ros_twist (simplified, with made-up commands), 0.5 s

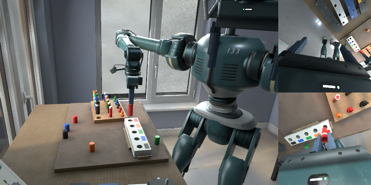R 325 -272 152, 1 -1 -100, -65 -76 0, 20. L 508 226 423, 0 0 -100, 0 -100 0, 110. Base. Camera 950 371 509, -68 -65 -34, -70 71 4

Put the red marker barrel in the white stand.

right_twist: {linear: {x: 0.000, y: 0.001, z: -0.009}, angular: {x: 0.00, y: 0.00, z: 0.00}}
right_gripper: {position: 0.014}
left_twist: {linear: {x: 0.000, y: 0.000, z: 0.000}, angular: {x: 0.00, y: 0.00, z: 0.00}}
left_gripper: {position: 0.110}
cmd_vel: {linear: {x: 0.000, y: 0.000}, angular: {z: 0.000}}
